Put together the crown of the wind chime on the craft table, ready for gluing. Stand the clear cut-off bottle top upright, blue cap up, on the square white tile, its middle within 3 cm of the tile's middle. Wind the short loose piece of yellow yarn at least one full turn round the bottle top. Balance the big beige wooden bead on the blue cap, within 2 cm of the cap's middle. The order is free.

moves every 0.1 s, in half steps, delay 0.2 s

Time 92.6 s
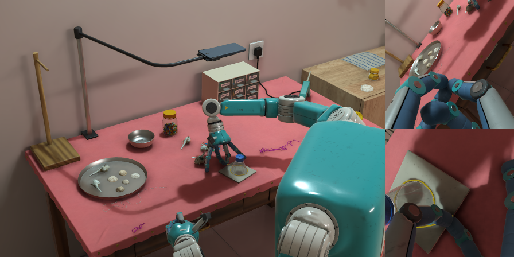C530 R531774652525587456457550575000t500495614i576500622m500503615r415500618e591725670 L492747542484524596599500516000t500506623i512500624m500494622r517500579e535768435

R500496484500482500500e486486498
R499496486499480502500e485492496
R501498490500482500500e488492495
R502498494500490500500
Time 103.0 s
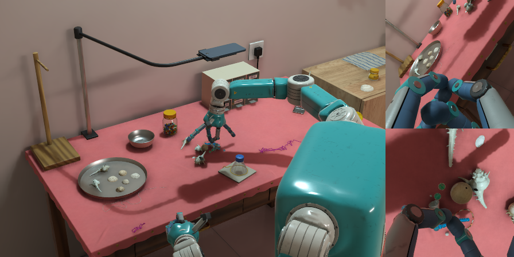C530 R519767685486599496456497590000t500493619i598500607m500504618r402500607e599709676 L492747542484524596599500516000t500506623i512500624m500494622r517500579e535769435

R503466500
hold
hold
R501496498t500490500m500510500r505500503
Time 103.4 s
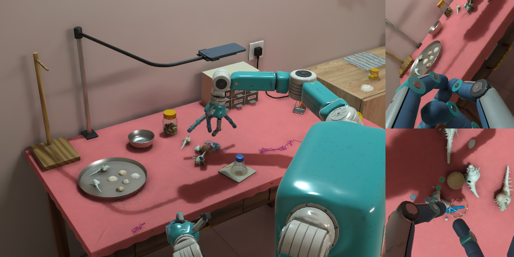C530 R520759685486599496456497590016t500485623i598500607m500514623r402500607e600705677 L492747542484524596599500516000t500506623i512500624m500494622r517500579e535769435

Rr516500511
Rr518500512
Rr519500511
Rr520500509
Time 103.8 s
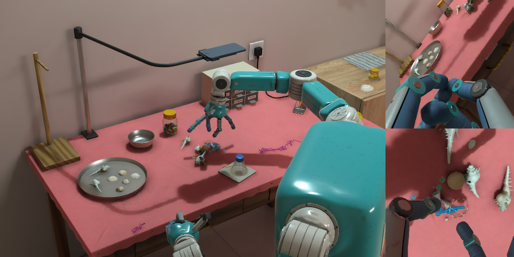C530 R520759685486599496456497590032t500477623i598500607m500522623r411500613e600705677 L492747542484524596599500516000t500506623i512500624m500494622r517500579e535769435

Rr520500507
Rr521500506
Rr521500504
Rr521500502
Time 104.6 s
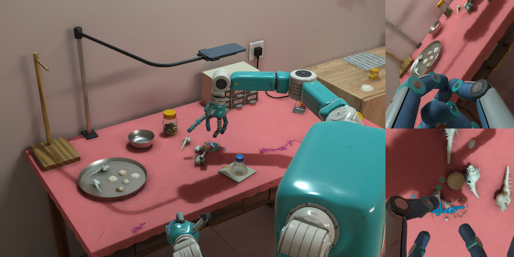C530 R520759685486599496456497590036t500475623i598500607m500524623r458500626e600705677 L492747542484524596599500516000t500506623i512500624m500494622r517500579e535769435

R489512491503502497500
R479526482504502493500
R474530478505502491500
R476530479505502491500
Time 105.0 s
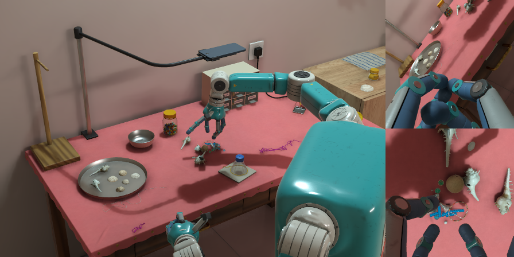C530 R518761684488599497456497590036t500475623i598500607m500524623r474500624e598706676 L492747542484524596599500516000t500506623i512500624m500494622r517500579e535769435

R485516487504502495500
hold
hold
hold
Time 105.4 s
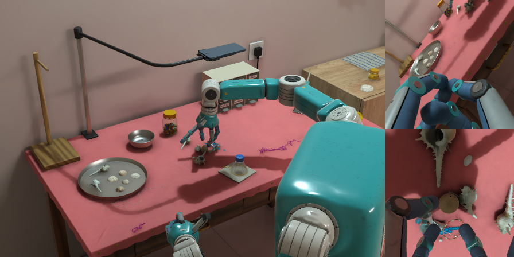C530 R514766681492600500457496590036t500475623i598500607m500524623r475500623e591709673 L492747542484524596599500516000t500506623i512500624m500494622r517500579e535769435

R501504498500494500500
R500510500500488500500
R500512500500482500500
R498514499500480500500
R498516499500486500500
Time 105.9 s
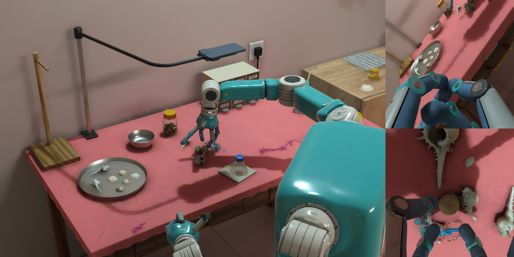C530 R514767680492600500453496588036t500475623i598500607m500524623r475500623e590709673 L492747542484524596599500516000t500506623i512500624m500494622r517500579e535769435

R500516500500492500500
R503512500
R501510498
hold
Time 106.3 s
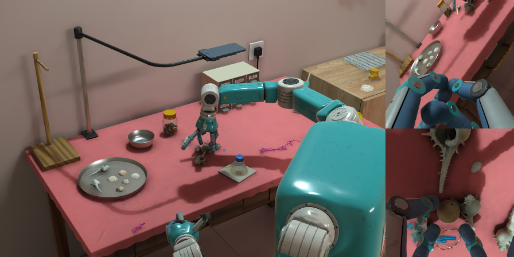C530 R513771680493600499444497583036t500475623i598500607m500524623r475500623e590711673 L492747542484524596599500516000t500506623i512500624m500494622r517500579e535769435

hold
hold
hold
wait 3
Rt500506501m500496501
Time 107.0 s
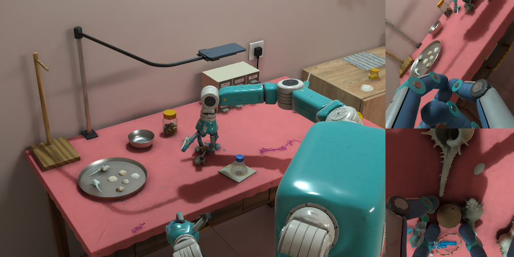C530 R514773680493600499444497583036t500475623i598500607m500524623r475500623e590712673 L492747542484524596599500516000t500506623i512500624m500494622r517500579e535769435

hold
R503496500t500507501
Rt500505500m500495500
Rt500503499m500495499
hold
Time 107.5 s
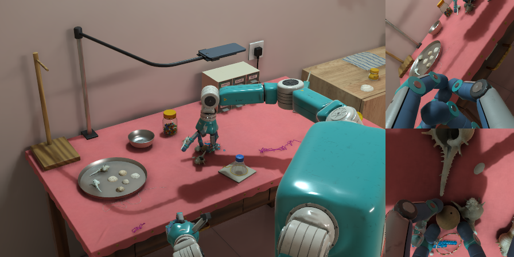C530 R514773680493600499444497583026t500481624i598500607m500521624r475500623e590712673 L492747542484524596599500516000t500506623i512500624m500494622r517500579e535769435

Rm500496499
Rt500502499m500494498
Rm500493498
Rt500503499m500492497
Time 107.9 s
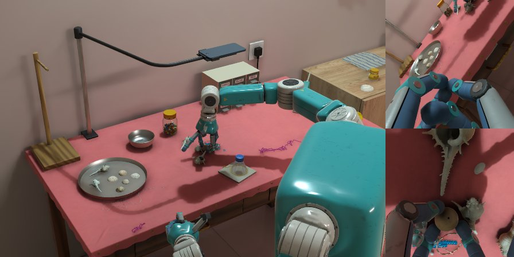C530 R514773680493600499444497583022t500482623i598500607m500518624r475500623e590712673 L492747542484524596599500516000t500506623i512500624m500494622r517500579e535769435

Rt500504499
Rt500505498
R500494500
R500484500
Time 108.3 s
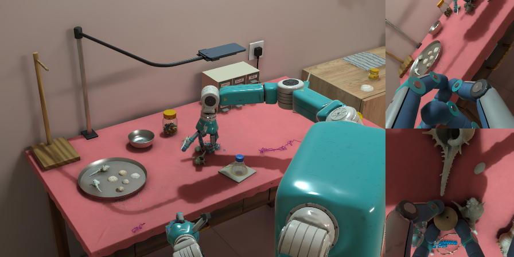C530 R514773680493600499444497583021t500482624i598500607m500517623r475500623e590712673 L492747542484524596599500516000t500506623i512500624m500494622r517500579e535769435

R501472498
R501458498
R500454500t500498501m500504501
R502468501
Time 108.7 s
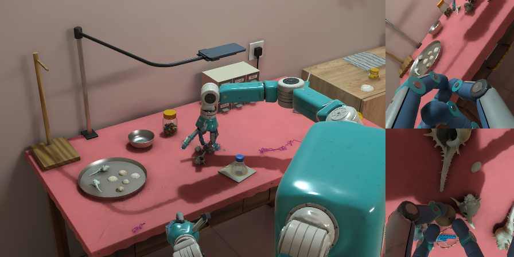C530 R514769680493600499444497583012t500486622i598500607m500512621r475500623e590710673 L492747542484524596599500516000t500506623i512500624m500494622r517500579e535769435

R503488500
hold
hold
Rt500493500i495500505m500504500r502500500
Ri492500506
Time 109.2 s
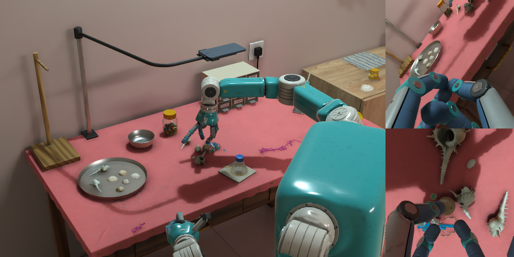C530 R514764680493600499444497583019t500484623i598500607m500516623r475500623e590708673 L492747542484524596599500516000t500506623i512500624m500494622r517500579e535769435

Rt500493500i492500506m500504500
Rt500496500i492500506m500505500
Ri492500505m500505500
Ri492500505
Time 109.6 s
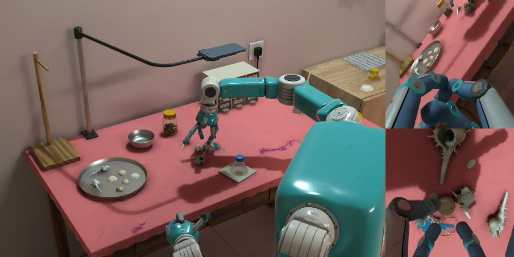C530 R514764680493600499444497583030t500477623i590500613m500520623r476500623e590708673 L492747542484524596599500516000t500506623i512500624m500494622r517500579e535769435

Ri492500505
Ri491500505
Ri491500504
Ri491500504
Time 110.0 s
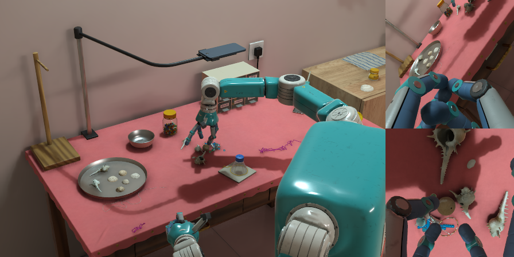C530 R514764680493600499444497583035t500475623i582500618m500524623r477500623e590708673 L492747542484524596599500516000t500506623i512500624m500494622r517500579e535769435

Ri491500504
Ri491500503
Ri491500503
R503502503496494499500i491500503
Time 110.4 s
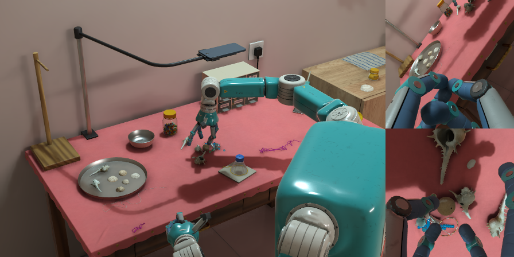C530 R514764680493600499444497583036t500475623i571500623m500524623r477500623e590708673 L492747542484524596599500516000t500506623i512500624m500494622r517500579e535769435

R504506508488488498500i491500502
R504510511484482497500i491500502
R505514510484480497500i491500502
R504516508484480497500i491500501
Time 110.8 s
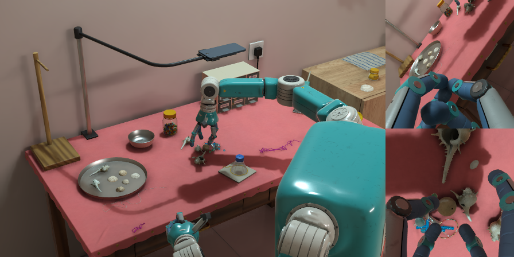C530 R514765681494600493439502579036t500475623i561500626m500524623r477500623e589708673 L492747542484524596599500516000t500506623i512500624m500494622r517500579e535769435

R504516508487482497500i491500501
R500514503493490499500i491500501
R501512498i491500500
R503510497500500500500i491500500
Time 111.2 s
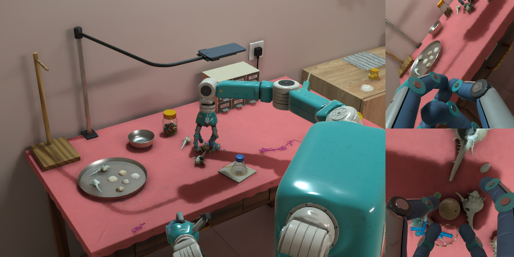C530 R515769683499598482429512569036t500475623i551500628m500524623r477500623e585711671 L492747542484524596599500516000t500506623i512500624m500494622r517500579e535769435

R503510497i491500500
R500508497i491500499
R500506497i491500499
R501504498i491500499
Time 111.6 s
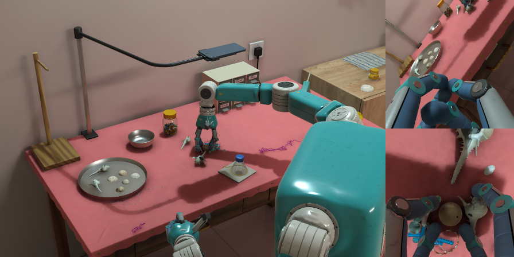C530 R515772682499598481428512569036t500475623i540500628m500524623r477500623e585713670 L492747542484524596599500516000t500506623i512500624m500494622r517500579e535769435

Ri492500498
Ri493500498
Rm500501501
Ri496500498
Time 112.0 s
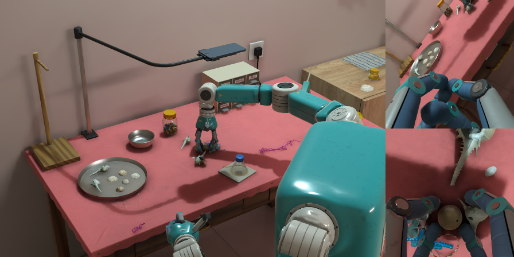C530 R515773682499598481428512569035t500475623i530500626m500524623r477500623e585714670 L492747542484524596599500516000t500506623i512500624m500494622r517500579e535769435

Ri496500498
Ri496500498m500501501
Ri496500499m500499500r501500500
Rt500509500i494500499m500495500r506500500
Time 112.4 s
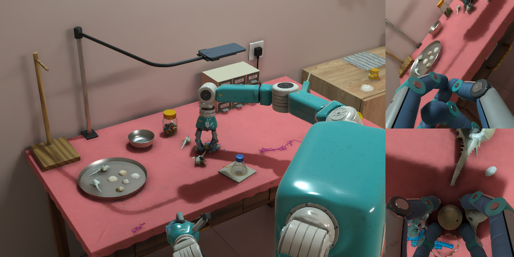C530 R515773682499598482428512569036t500475623i525500624m500524623r477500623e585714670 L492747542484524596599500516000t500506623i512500624m500494622r517500579e535769435

Rt500510500i494500500m500494500
Rt500505500i495500500r506500500
Rt500504500i495500500m500494500r505500500
Rt500503499i495500498m500494498r505500498
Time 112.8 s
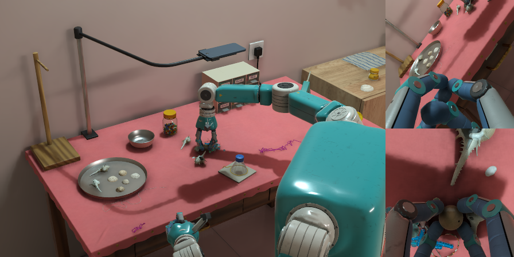C530 R515773682499598482428512569025t500483623i520500623m500521624r481500624e585714670 L492747542484524596599500516000t500506623i512500624m500494622r517500579e535769435

Rt500509496i488500494m500487494r512500494
Rt500513493i481500490m500481489r519500489
Rt500514492i481500489m500480489r520500489
hold
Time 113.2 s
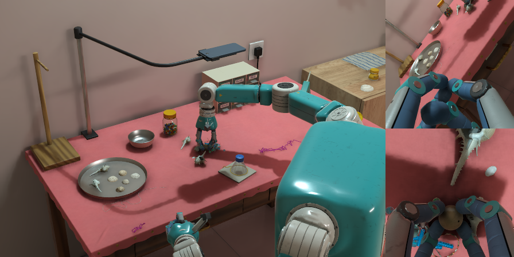C530 R515773682499598481428512569022t500484623i518500623m500519624r483500623e585714670 L492747542484524596599500516000t500506623i512500624m500494622r517500579e535769435

Ri482500490r519500490
hold
hold
R502484501
R502472504
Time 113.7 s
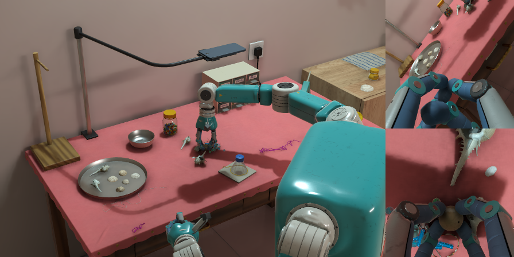C530 R515773682499598481428512569021t500484623i518500622m500519623r483500623e585714670 L492747542484524596599500516000t500506623i512500624m500494622r517500579e535769435

R504462501
R507454495
R510440488
R517430480
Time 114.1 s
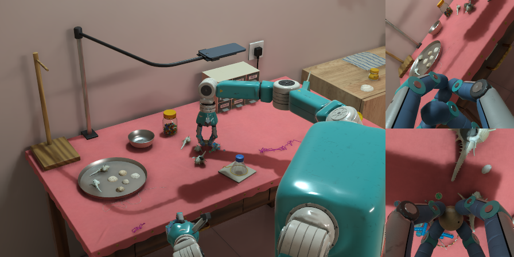C530 R515768683499598482428512569021t500484623i518500622m500519623r483500623e585711671 L492747542484524596599500516000t500506623i512500624m500494622r517500579e535769435

R528432464503500500500
R540442450504502498500
R550464440508506496500
R554484433510508498500
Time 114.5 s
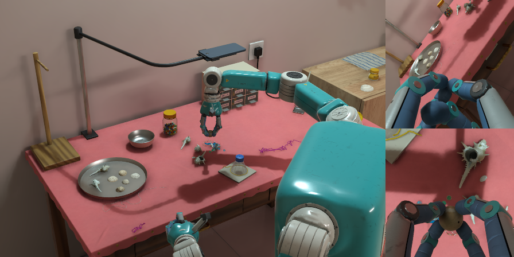C530 R520754677498599483429511569021t500484623i518500622m500519623r483500623e591705674 L492747542484524596599500516000t500506623i512500624m500494622r517500579e535769435

R557496430511508499500
R557498430510508498500
R555498429510508498500
R554500430510508498500
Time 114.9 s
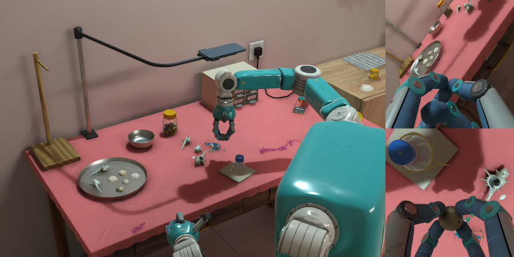C530 R532751663499600491433506574021t500484623i518500622m500519623r483500623e603701677 L492747542484524596599500516000t500506623i512500624m500494622r517500579e535769435

R549502442510506498500
R537504456507504498500
R522514474
R508520488500502500500
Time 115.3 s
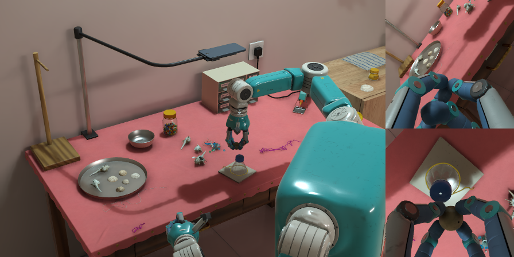C530 R542752649499600499437500578021t500484623i518500622m500519623r483500623e609699678 L492747542484524596599500516000t500506623i512500624m500494622r517500579e535769435

R501514496
hold
hold
hold
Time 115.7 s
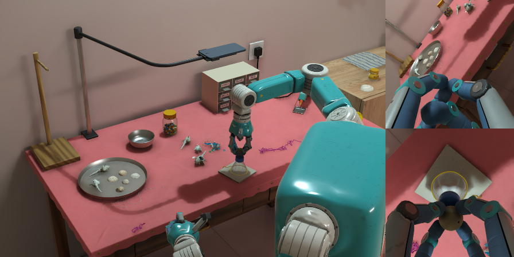C530 R544755647500600500438500578021t500484623i518500622m500519623r483500623e610700678 L492747542484524596599500516000t500506623i512500624m500494622r517500579e535769435

Rt500511494i484499492m500482491r517499491
R503498500t500510495i485499493m500484492r516499492
R503500500i486499493r515499492
R501500498i487499494m500485493r514499493
Rt500509496i487499494m500486493r514499493
R501498498i487499494r514499493
Ri488499494r513499493
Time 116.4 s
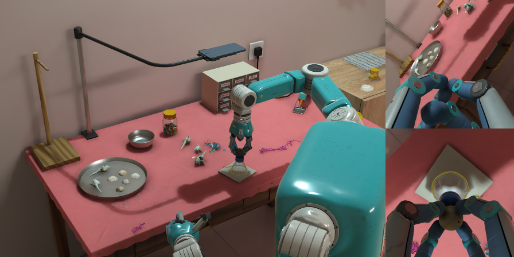C530 R544756647500600500438500578021t500484623i518500623m500519623r483500623e610700678 L492747542484524596599500516000t500506623i512500624m500494622r517500579e535769435

Ri488499494r513499493
Ri488499495m500487494r513499494
Ri488499495r513499494
R501500498i488499495r513499494
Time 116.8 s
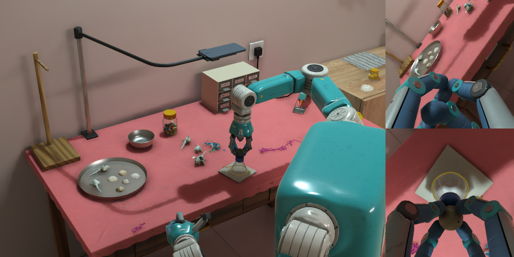C530 R544756646500600500438500578022t500484623i518500623m500519623r483500623e610700678 L492747542484524596599500516000t500506623i512500624m500494622r517500579e535769435

Ri488499495r513499494
R500500500i488499495r513499494
R500500500i488499495r513499494
R503502500i488498495r513498494
Ri488498495r513498494
